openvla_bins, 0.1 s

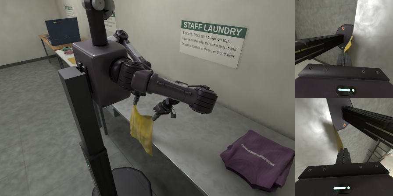R 45 134 1093, -53 65 54, -74 -5 -67, 2. L -91 40 1247, -31 91 28, 74 5 67, 2. Base. Camera 1693, -4 -84 -54

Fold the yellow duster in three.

135 131 136 128 128 128 7 135 131 136 128 128 128 9 128 128 128
